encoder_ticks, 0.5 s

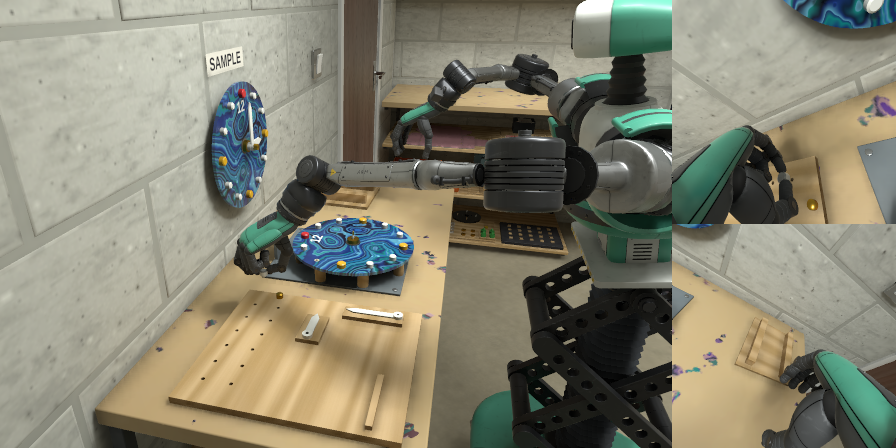R joints 123 66 -100 129 -111 86 -102, 470 -213 155, -1 0 -100, 96 -27 -1, 60, tips 15 9 124, 21 84 126, 4 85 125, -12 85 121, -28 87 109. L joints 116 47 -119 78 72 -55 61, 671 325 61, 0 1 -100, -93 -36 0, 2, tips 18 -34 106, 19 -58 108, 7 -43 66, -10 -40 59, -21 -40 54. Torso joints 216. Base. Camera 349 1050 528, 23 -88 -42, -97 -25 0
3447,2800,908,3514,787,3022,890,60,15,9,124,21,84,126,4,85,125,-12,85,121,-28,87,109,3370,2582,695,2935,2868,1422,2744,2,18,-34,106,19,-58,108,7,-43,66,-10,-40,59,-21,-40,54,216,0,0,2048

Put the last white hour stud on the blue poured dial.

3448,2800,908,3514,788,3023,890,60,15,9,124,21,84,126,4,85,125,-13,85,122,-27,87,109,3410,2562,695,3163,2784,1307,2978,0,18,-38,104,19,-54,106,7,-44,64,-10,-42,56,-21,-42,52,216,0,0,2048
